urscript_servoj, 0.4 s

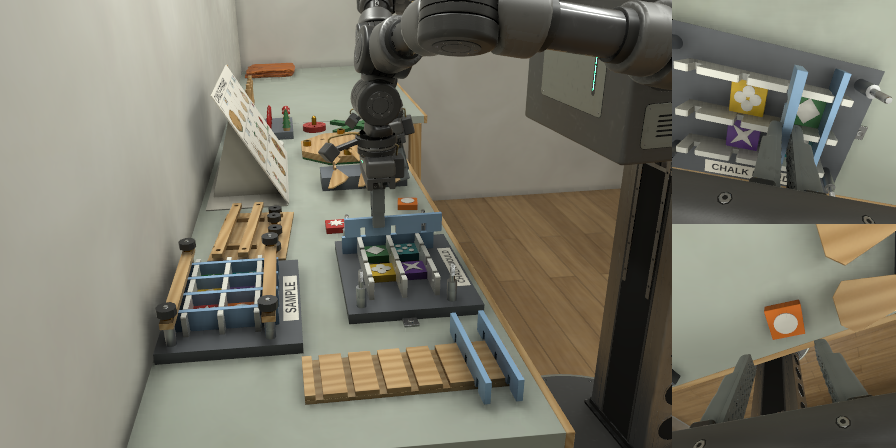R joints 105 40 -118 127 -66 13 8, 370 -255 850, -24 7 -97, -25 -97 -1, 57. L joints 104 5 -111 96 -69 12 -5, 499 48 867, -1 0 -100, -10 -100 0, 7. Torso joints 665. Base. Camera 735 1077 1304, -14 -91 -39, -98 17 -4
servoj([1.8287, 0.7012, -2.0569, 2.2154, -1.1562, 0.2234, 0.1422]) # right
rq_move(122) # right
servoj([1.8084, 0.0927, -1.9444, 1.6818, -1.1975, 0.2050, -0.0868]) # left
rq_move(239) # left
set_torso([0.665])
set_base([0.000, 0.000, 0.0000])

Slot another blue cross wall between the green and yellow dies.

servoj([1.7905, 0.7037, -2.0778, 2.1937, -1.1490, 0.1899, 0.1182]) # right
servoj([1.7743, 0.0837, -1.9552, 1.6695, -1.1813, 0.1691, -0.0835]) # left
rq_move(255) # left
